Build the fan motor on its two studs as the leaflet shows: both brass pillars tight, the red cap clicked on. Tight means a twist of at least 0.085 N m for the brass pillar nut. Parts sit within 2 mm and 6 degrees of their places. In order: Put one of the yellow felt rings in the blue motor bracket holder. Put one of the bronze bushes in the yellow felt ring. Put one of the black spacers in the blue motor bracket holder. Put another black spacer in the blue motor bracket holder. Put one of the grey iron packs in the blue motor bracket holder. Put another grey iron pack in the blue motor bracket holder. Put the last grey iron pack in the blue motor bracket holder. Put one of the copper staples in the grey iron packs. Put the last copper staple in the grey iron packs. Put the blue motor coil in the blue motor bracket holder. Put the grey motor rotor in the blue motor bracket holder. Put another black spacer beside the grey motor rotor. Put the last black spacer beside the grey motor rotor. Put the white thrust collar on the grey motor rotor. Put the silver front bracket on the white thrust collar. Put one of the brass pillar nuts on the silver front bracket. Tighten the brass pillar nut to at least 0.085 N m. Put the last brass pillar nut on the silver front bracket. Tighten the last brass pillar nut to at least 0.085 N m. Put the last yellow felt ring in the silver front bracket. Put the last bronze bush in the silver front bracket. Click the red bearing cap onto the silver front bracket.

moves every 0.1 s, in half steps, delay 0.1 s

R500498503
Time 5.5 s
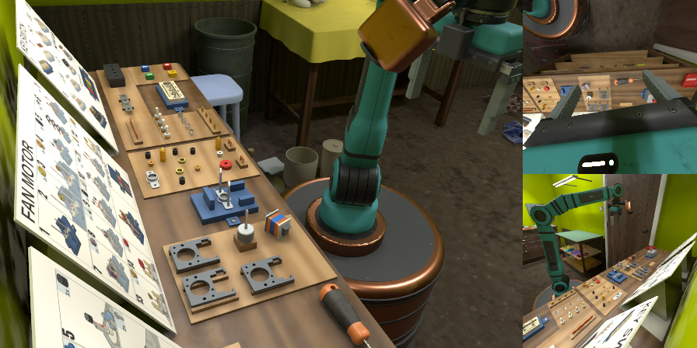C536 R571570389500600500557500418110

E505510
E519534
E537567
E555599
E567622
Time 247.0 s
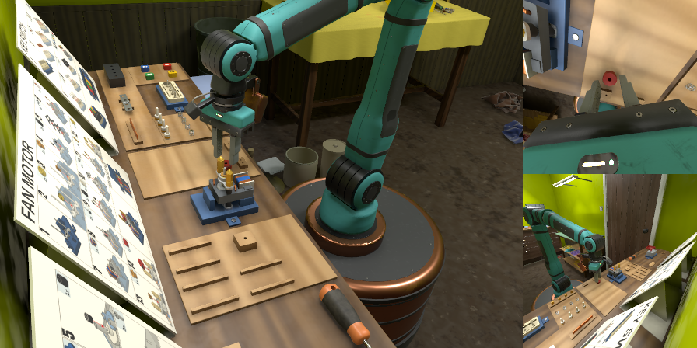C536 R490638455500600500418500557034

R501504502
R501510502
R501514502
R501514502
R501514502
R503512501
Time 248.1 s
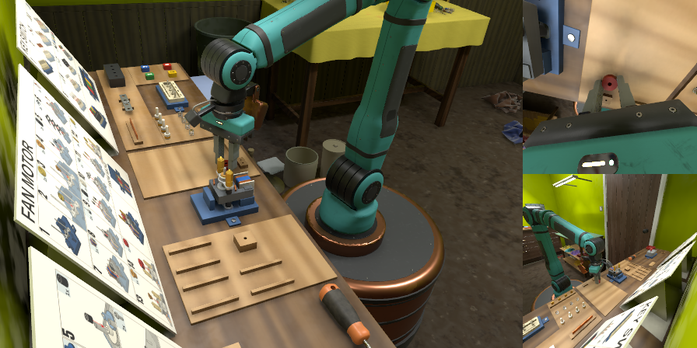C536 R490643455500600500418500557026

R500496500500498500500
R500478500500492500500
R502456499500482500500
R503426493500466500500
R502404485500452500500
R503396469500438500500
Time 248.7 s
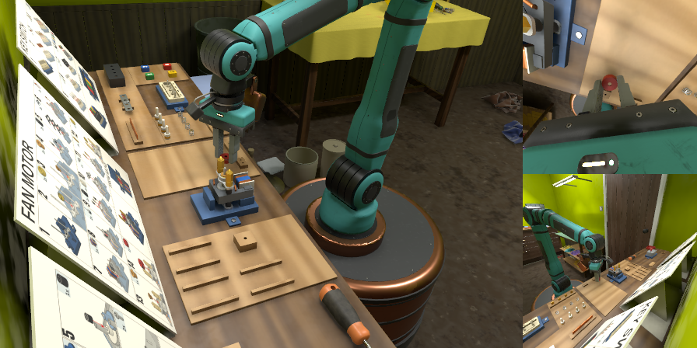C536 R490636454500600500413500548026

R504402450500430500500
R505426427500428500500
R505452409500430500500
R507476397500432500500
R508490396498436500500
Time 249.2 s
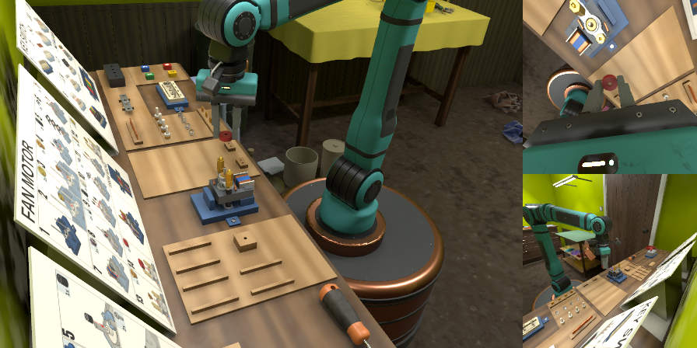C536 R491617441500600500400500498026

R507500412498448500500
R507504434498462500500
R505512459498476499500
R502520477498484499500
R501518492
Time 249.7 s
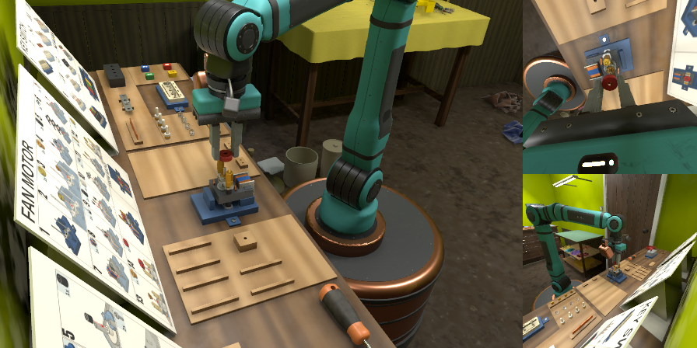C536 R492617423500600500408500461026

R501508498
hold
hold
R501502503
R501506503
R501512503
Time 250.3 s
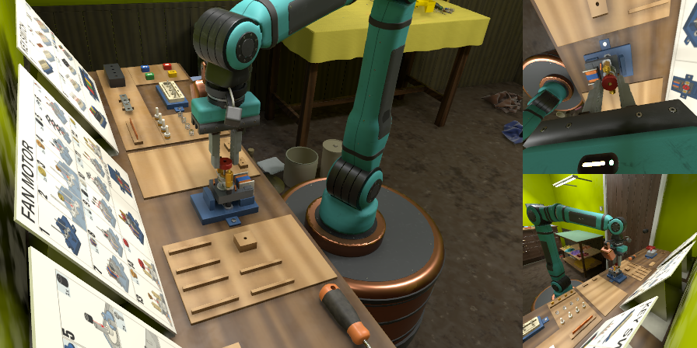C536 R492620422500600500409500458026

R502512501
R502512501
R502508501
R502508501
R501508503
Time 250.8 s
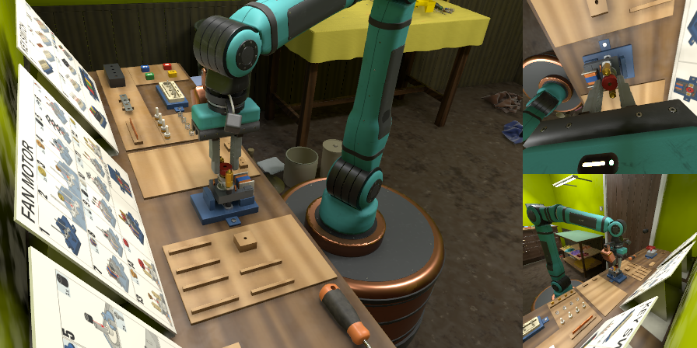C536 R492623422500600500409500458026

R501510503
R501508503
R502508501
R502508501
R502506501
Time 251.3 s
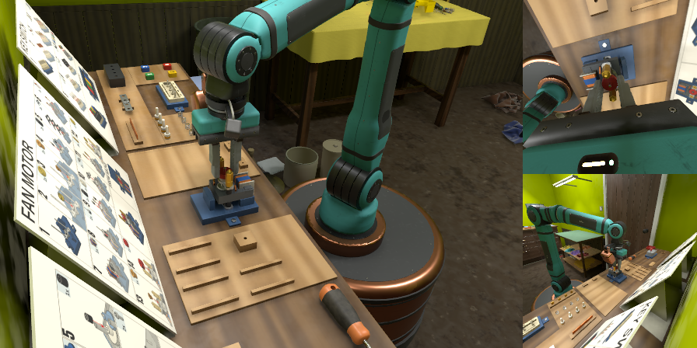C536 R492625422500600500409500458026

R501506503
R501506503
R501508503
R501512503
R501512503
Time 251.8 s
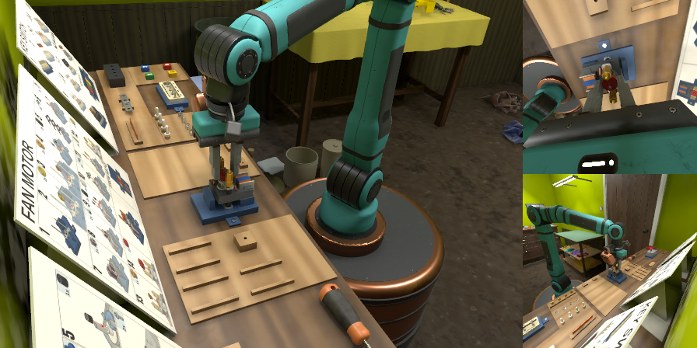C536 R492626422500600499409500458026

R501512503
hold
hold
R501506503
R501502503
R501498503
R501496503
R501494503
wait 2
R501494503499500502514
R501494503500500500507
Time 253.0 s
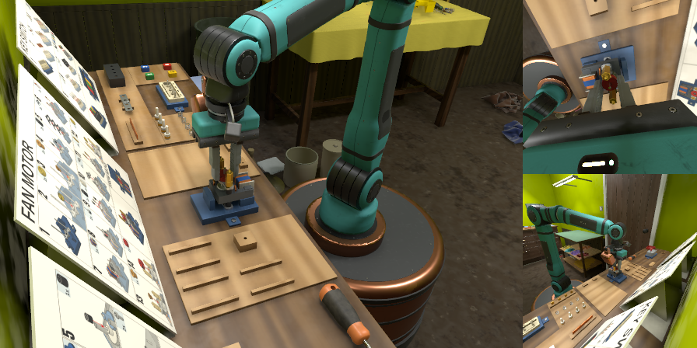C536 R492626422500600500409500458026

hold
hold
hold
hold
R502490501
R502476501
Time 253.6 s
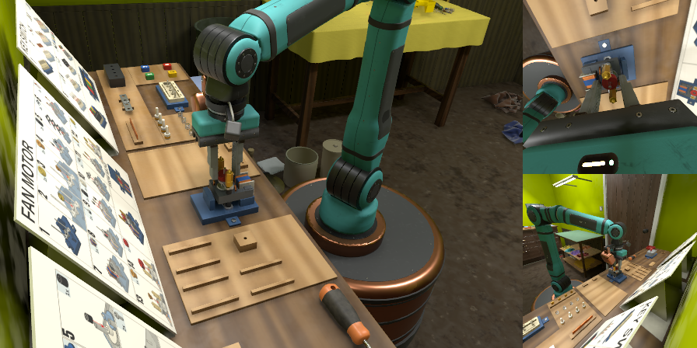C536 R492626422501600500409500458033

R502452501
R501426503
R503406503
R506394505
R514404509
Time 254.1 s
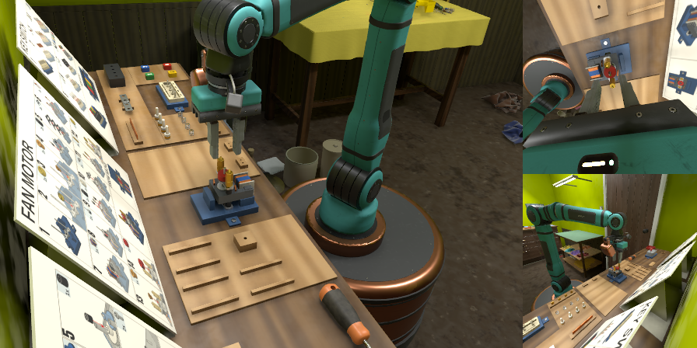C536 R492612422500600500409500458033

R521424512
R530454516
R538476518
R536492517
R524496511
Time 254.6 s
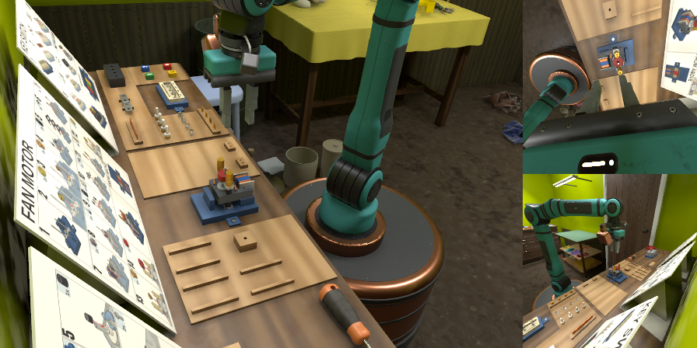C536 R498599425500600500409500458033

hold
hold
hold
hold
hold
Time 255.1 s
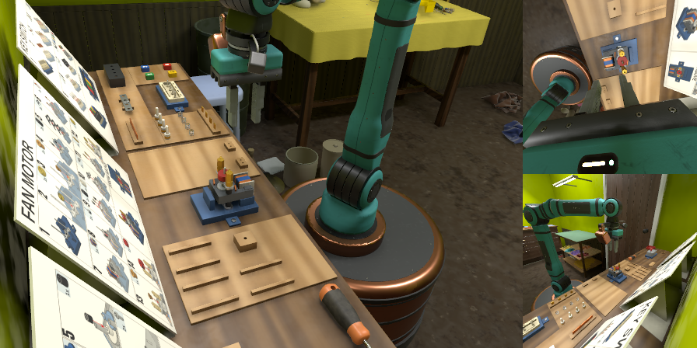C536 R500599425500600500409500458033

hold
hold
hold
hold
hold
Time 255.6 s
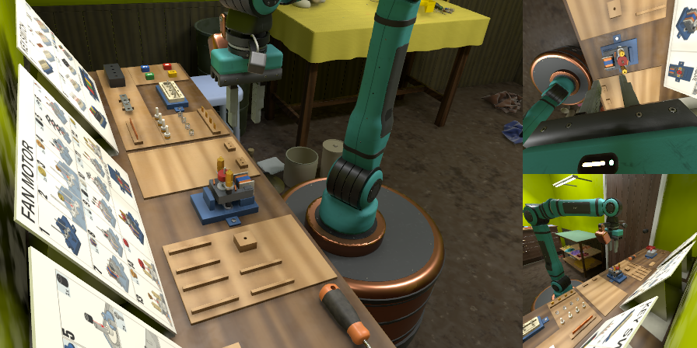C536 R500599425501600500409500458033

done
